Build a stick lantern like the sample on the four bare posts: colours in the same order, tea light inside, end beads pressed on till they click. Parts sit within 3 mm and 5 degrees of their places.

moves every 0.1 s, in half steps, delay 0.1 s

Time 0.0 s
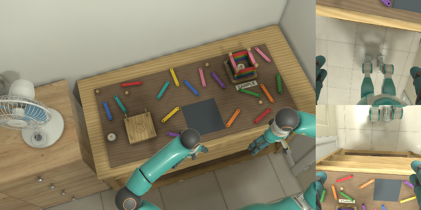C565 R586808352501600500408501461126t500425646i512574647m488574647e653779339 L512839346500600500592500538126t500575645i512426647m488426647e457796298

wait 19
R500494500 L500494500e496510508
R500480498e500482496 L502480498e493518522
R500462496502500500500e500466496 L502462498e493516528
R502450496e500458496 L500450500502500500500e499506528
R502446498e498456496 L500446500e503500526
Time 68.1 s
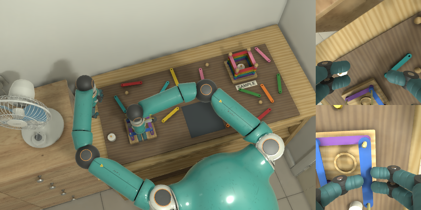C565 R457873387500600500528500404009t500484630i512511631m488511631e529804406 L407856413500600500530500596050t500534631i512467632m488467632e414810340

R500546500e494520500
R500544500t500503498i500498499m500497498e494516498
R500528500t500501500i500499500m500499500
R500512500t500499500i500501500m500501500
Rt500498500i500502500m500502500
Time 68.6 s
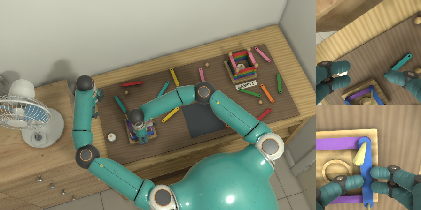C565 R457883387500600500528500404009t500484630i512511631m488511631e528809406 L407856413500600500530500596050t500534631i512467632m488467632e414810340

R500502500t500496500i500504500m500504500
Rt500495500i500506500m500506500
Rt500494500i500509500m500509500
hold
Rt500498500
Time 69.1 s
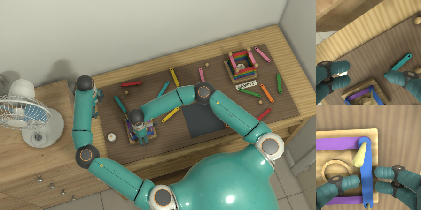C565 R457884387500600500528500404023t500478630i512518631m488518631e528809406 L407856413500600500530500596050t500534631i512467632m488467632e414810340

hold
R500496500
R500482500
R502466504
R504454512500496500500
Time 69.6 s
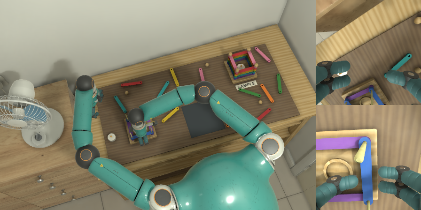C565 R457881387500600500528500404027t500477630i512522631m488521631e528808406 L407856413500600500530500596050t500534631i512467632m488467632e414810340

R509444524500492500500 L504504494500502500500
R515430542500486498500 L509520478500510500500
R524428561500480498500 L519538459500516500500
R530452583500472500500 L528554439500524500500
R537480597500468500500 L534564427500528500500
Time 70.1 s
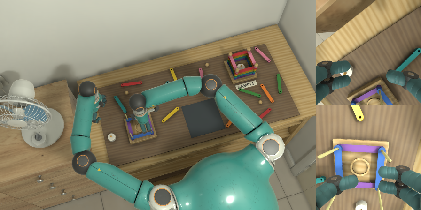C565 R461865398500600500541500409027t500477630i512522631m488521631e533801410 L410862407500600500538500593050t500534631i512467632m488467632e411811335

R539500603500466500500 L536568423500530498500
R539512603500466500500 L534564429500530498500
R539524601502466498500 L526552443500524498500
R537534597502468498500 L519534461500514500500
R537542599500468500500 L509516480498506500500
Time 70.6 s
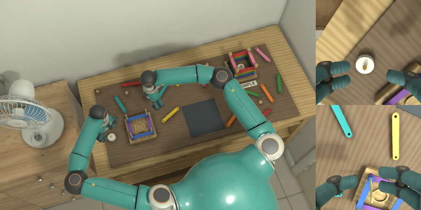C565 R471866422500600500564500424027t500477630i512522631m488521631e545804420 L418877390500600500558500581050t500534631i512467632m488467632e404815317

R537544597500468500500
R539542597502468500500
R535538589502470500500
R526530569502476500500
R517520546502484500500
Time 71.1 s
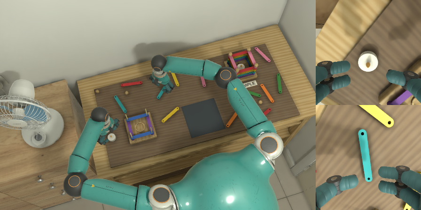C565 R481878450500600500585500447027t500477630i512522631m488521631e551813425 L419879388500600500560501580050t500534631i512467632m488467632e404816315

R509510520500492500500
hold
hold
hold
hold
L504524498
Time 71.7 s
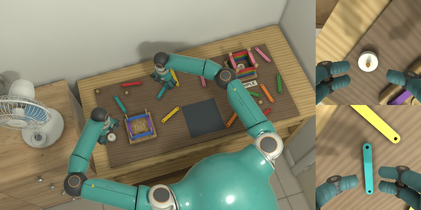C565 R483880454500600500587500452027t500477630i512522631m488521631e551815425 L419879388500600500560501580050t500534631i512467632m488467632e404816315

L506548494502502500500
L504556494e498514496
L502544498500500500500t500497498i500503498m500503498e500508504
L502528500t500498499i500501500m500501500
L500514500t500497499i500503499m500503499
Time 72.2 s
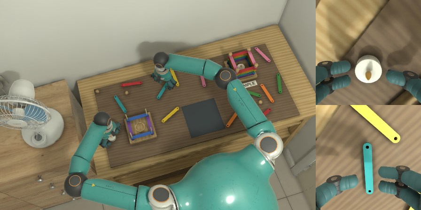C565 R483879454500600500587500451027t500477630i512522631m488521631e551815425 L420889387500600500561500580047t500533630i512468631m488468631e404818315

Lt500500501i500501500m500501500
Lt500498499i500502499m500502499
Lt500499499i500504499m500504499
Lt500498499i500506499m500506499
Lt500494500i500505500m500505500
Li500505500m500505500
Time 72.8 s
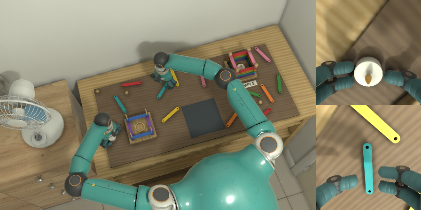C565 R483880454500600500587500451027t500477630i512522631m488521631e551815425 L420891387500600500561500580040t500530629i512473630m488473630e404819315

Li500505500m500505500
Lt500499500i500502500m500505500
Lt500503500i500499500m500505500
Li500499500m500505501
Lm500505500
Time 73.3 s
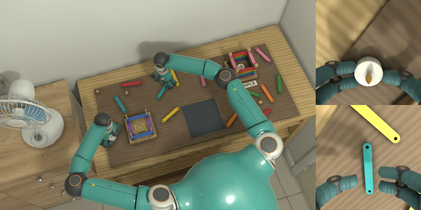C565 R483880454500600500587500451027t500477630i512522631m488521631e551815425 L420890387500600500561500580033t500527630i512475631m488480631e404819315

Lm500505500
Lm500506500
Lm500505500
Lt500496499i500501499m500500499
Lt500494499i500502499m500500499
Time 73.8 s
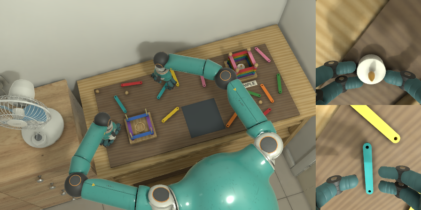C565 R483880454500600500587500451027t500477630i512522631m488521631e551815425 L420890387500600500561500580031t500529630i512475631m488486631e404819315

Li500503499m500500499
hold
Lm500501500
hold
Lt500498499i500503499
Li500503500
L500498500t500499500i500501500
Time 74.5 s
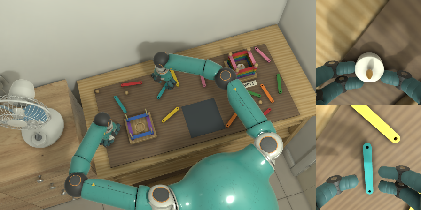C565 R483880454500600500587500451027t500477630i512522631m488521631e551815425 L420890387500600500561500580026t500525629i512476630m488486630e404819315

Lt500501500i500499500m500499500
L500498500t500503500i500498500m500497500
L500496500t500504500i500496500m500496500
L500482500t500505500i500495500m500495500
L500464500t500509502i500490505m500483501
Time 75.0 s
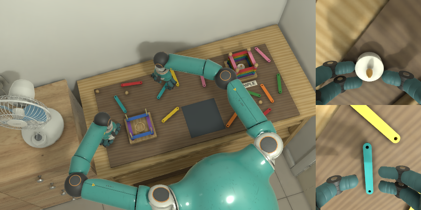C565 R483880454500600500587500451027t500477630i512522631m488521631e551815425 L420890387500600500561500580032t500528629i512473631m488484630e404819315

L500452502t500506501i500494502
L500448502i500497500m500487501
L500466500
hold
hold
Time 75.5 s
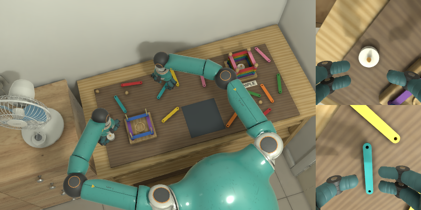C565 R483880454500600500587500451027t500477630i512522631m488521631e551815425 L420879387500600500561500579050t500534630i512467632m488468632e404815314

hold
L496522504
L492544508
L494552506
L498544502t500496499i500504499m500503499
L500528500t500497500i500502500m500502500
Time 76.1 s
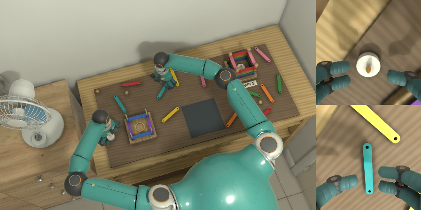C565 R483880454500600500587500451027t500477630i512522631m488521631e551815425 L419887388500600500561500579050t500534630i512467632m488467632e404818316

L500514500t500497499i500503499m500503499
L500504500t500499500i500500499m500501500
Lt500498499i500502499m500502499
Lt500495500i500505500m500505500
L500500500t500493500i500505500m500505500
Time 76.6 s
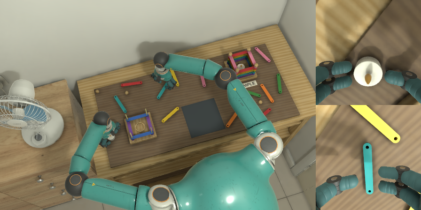C565 R483880454500600500587500451027t500477630i512522631m488521631e551815425 L419891388500600500561500580043t500531630i512470631m488470631e404820316

Lt500495500i500505500m500505500
Lt500497500i500505500m500505500
Lt500503500i500501500m500505500
Lm500505500
Lm500505500
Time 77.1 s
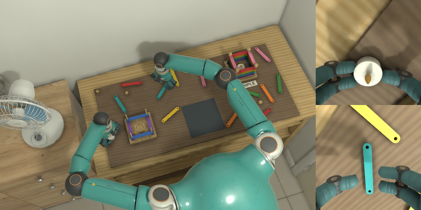C565 R483880454500600500587500451027t500477630i512522631m488521631e551815425 L419890388500600500561500580033t500527630i512475631m488478631e404820316

Lm500505500
Lm500505500
Lm500505500
Lm500505500
Lt500496499i500502499m500501499
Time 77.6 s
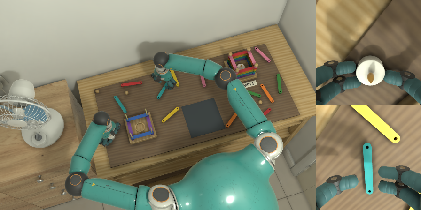C565 R483880454500600500587500451027t500477630i512522631m488521631e551815425 L419891388500600500561500580032t500529630i512475631m488484631e404820316

Lt500495499
Lt500495499i500503499m500500499
hold
Lm500501500
hold
Li500503500
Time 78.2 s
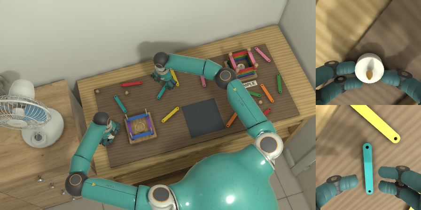C565 R483880454500600500587500451027t500477630i512522631m488521631e551815425 L419891388500600500561500580028t500525629i512476630m488485630e404820316

Lm500501500
hold
L500498500t500499500i500501500
Lt500501500i500499500m500499500
L500498500t500503500i500497499m500497500
L500496500t500504500i500496499m500496500
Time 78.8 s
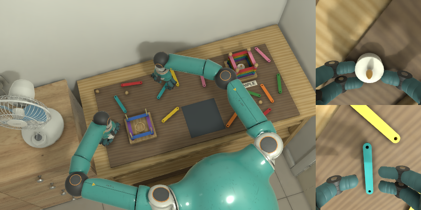C565 R483880454500600500587500451027t500477630i512522631m488521631e551815425 L419890388500600500561500580028t500525630i512475631m488486630e404820316

L500482500t500505500i500495500m500495500
L500464500t500508502i500491505m500484502
L500450500t500506501i500494502
L500450500t500503501i500497500m500488501
L500466500
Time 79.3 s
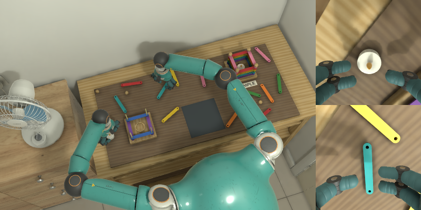C565 R483880454500600500587500451027t500477630i512522631m488521631e551815425 L419884388500600500561500579047t500534631i512467634m488473632e404817315

hold
hold
hold
L494500508
L488500512
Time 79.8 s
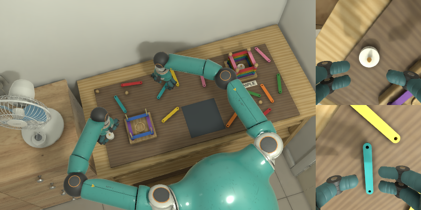C565 R483880454500600500587500451027t500477630i512522631m488521631e551815425 L419879388500600500561500579050t500534631i512467632m488467632e404816315

L492500510
hold
L500500500
hold
L500504500
L502522498
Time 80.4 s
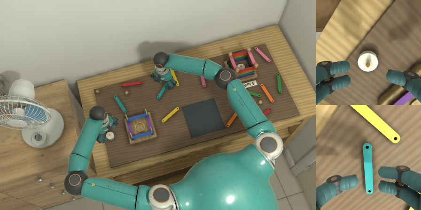C565 R483880454500600500587500451027t500477630i512522631m488521631e551815425 L417879390500600500561500579050t500534631i512467632m488467632e404816317

L504542496e500506502
L504550496e500510504
L502544500t500497499i500504499m500503499
L500530500t500498499i500502499m500502499
L500514500t500497499i500503499m500503499
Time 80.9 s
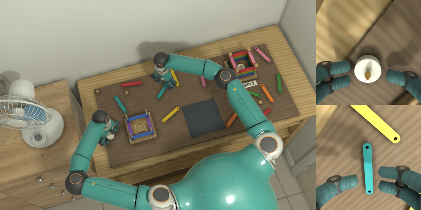C565 R483880454500600500587500451027t500477630i512522631m488521631e551815425 L418889389500600500561500580049t500534631i512467632m488468632e404819317

Lt500499499i500501499m500501499
Li500501500m500501500
Lt500498499i500504499m500504499
Lt500495500i500503500m500503500
Lt500494500i500505500m500505500
Li500505500m500505500
Lt500497500i500505500m500505500
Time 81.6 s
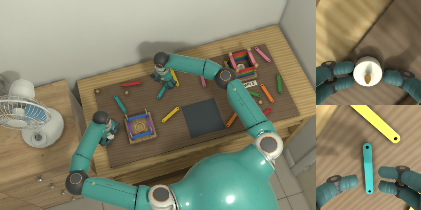C565 R483880454500600500587500451027t500477630i512522631m488521631e551815425 L418891389500600500561500580037t500527629i512473630m488473630e404820317

Lt500498500i500505500m500505500
Lt500503500i500499500m500505500
Lm500505500
Lm500505500
Lm500505500
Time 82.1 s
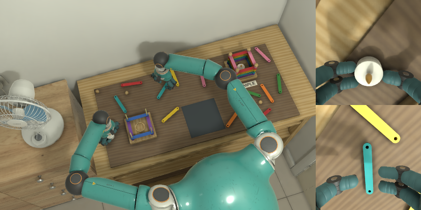C565 R483880454500600500587500451027t500477630i512522631m488521631e551815425 L418890389500600500561500580033t500528630i512475631m488480630e404819317

Lm500505500
Lm500505500
Lt500496500i500501500m500500499
Lt500494499i500502499
Lt500495499
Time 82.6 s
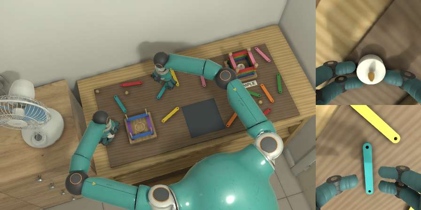C565 R483880454500600500587500451027t500477630i512522631m488521631e551815425 L418891389500600500561500580032t500529630i512474631m488486631e404819317

Lt500497499i500502499m500501500
hold
hold
L500492500t500498500i500503500
L500482500
L510464504500506498500m500501500
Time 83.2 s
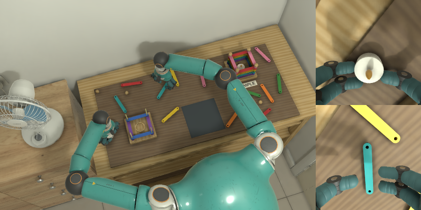C565 R483880454500600500587500451027t500477630i512522631m488521631e551815425 L418890389500600500561500580027t500525629i512475630m488486630e404819317

L520446507500510498500
L532424509500516500500
L542410513500522500500t500497499i500504499m500502500
L554410516500528500500t500496499
L565426520500532500500
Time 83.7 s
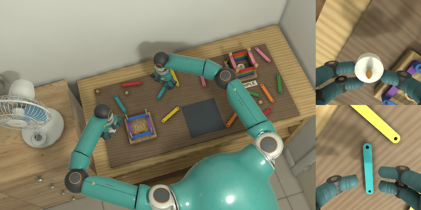C565 R483880454500600500587500451027t500477630i512522631m488521631e551815425 L424874391500600500570500572027t500524630i512475631m488486630e405814319

L571456520500536500500
L575482520500538500500i500505498m500501499
L577508522500538500500e517504550
L573530520500536498500e517512548
L558562516500530498500e513524538
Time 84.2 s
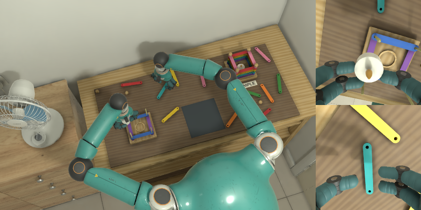C565 R483880454500600500587500451027t500477630i512522631m488521631e551815425 L441863396500600501588500548026t500524630i512476631m488487630e409812330

L544584513500522500500e509538530
L530580507500514500500
L518560503500508500500
L506530502
R500500500 Lt500496498
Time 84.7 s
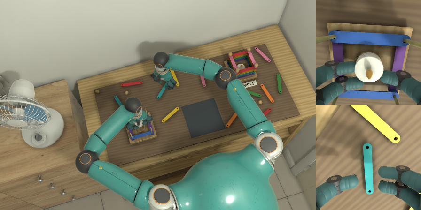C565 R482880454500600500587500451027t500477630i512522631m488521631e551815426 L454882399500600500596500528026t500524630i512476631m488487630e412820338

hold
L500500500
R498506498 L500500498
R494530490 L500502494
R492554484 L500502490
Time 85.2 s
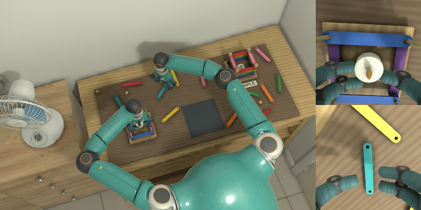C565 R482881454500600500587500451027t500477630i512522631m488521631e551816425 L454883399500600500596500528026t500524630i512476631m488487630e412821338

R494552486 L500504488
R498534494t500505500i500496500m500495500 L500504488
R498518500t500506500i500495500 L500506494
R500510502i500495500m500495500 L500508498
Rt500504500i500495500m500494500 L500510500
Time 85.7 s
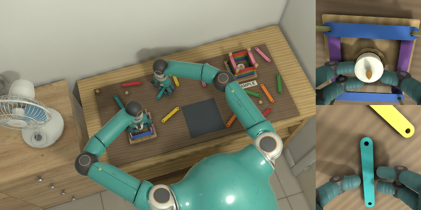C565 R481891452500600500587500451019t500482630i512518631m488518631e550821425 L454884397500600500596500528026t500524630i512476631m488487630e411821336

Ri500495500m500494500 L500510500t500497499i500503499
Rt500502500i500495500m500494500 L500504500t500499500i500501500
Rt500503500i500495500m500494500 Lt500501500i500499500m500499500
Rt500499500i500495500m500499500 L500498500t500502500i500498500m500497500
Rt500500499i500499499m500499499 Lt500504500i500497500m500496500
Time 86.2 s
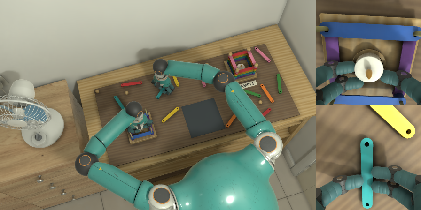C565 R481891452500600500587500451010t500484630i512512631m488511631e550821425 L454885397500600500596500528026t500524630i512475631m488487630e411822336

Rt500503497i500498498m500497498 Lt500505500i500496500m500495500
Lt500508500i500492503m500485501
Rt500504498i500498499 Lt500505500i500495500m500486500
Rm500496498 Li500498499m500489500
L500498500i500500498
